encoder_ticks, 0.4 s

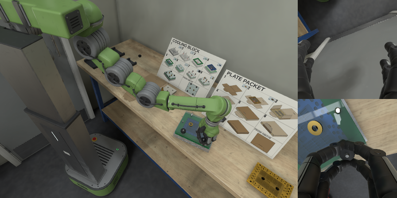R joints 89 43 4 59 130 135 169, 90 -764 70, 0 0 -100, -62 -78 0, 0, tips 19 -7 147, 18 0 144, -18 7 146, -18 0 143. L joints 80 0 -11 126 67 -156 -58, 133 488 -8, 0 0 -100, -70 71 0, 126, tips 18 74 147, 18 -74 147, -18 -74 147, -18 74 147. Torso joints 748. Base. Camera -447 -696 832, 64 28 -71, 41 -91 0
3060,2537,2094,2722,3523,3584,3971,0,19,-7,147,18,0,144,-18,7,146,-18,0,143,2955,2053,1923,3481,2805,278,1383,126,18,74,147,18,-74,147,-18,-74,147,-18,74,147,748,0,0,2048

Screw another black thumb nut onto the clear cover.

3059,2527,2116,2715,3515,3594,3794,12,18,-18,147,18,17,147,-18,17,147,-18,-18,146,2955,2055,1923,3478,2803,281,1381,126,18,74,147,18,-74,147,-18,-74,147,-18,74,147,748,0,0,2048
